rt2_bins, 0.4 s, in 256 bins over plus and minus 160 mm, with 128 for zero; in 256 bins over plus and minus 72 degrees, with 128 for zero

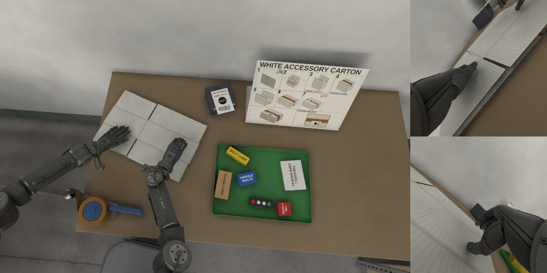R 704 -121 37, 56 -13 -82, 80 -19 57, 39, tips 13 14 104, 18 65 106, 3 66 105, -10 66 102, -23 68 92. L 660 152 -7, 12 -1 -99, -90 42 -11, 25, tips 47 -88 62, 23 -120 81, 3 -130 85, -15 -122 82, -34 -103 71. Base. Camera 431 -308 1066, 31 7 -95, 22 -98 0

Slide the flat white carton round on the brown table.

0 128 126 128 128 128 129 110 127 127 128 128 128 128 128 128 128 128 128 128 128 128 128 125 126 127 128 128 130 183 128 128 128 128 128 128 128 128 128 128 128 128 128 128 128 128 128 128
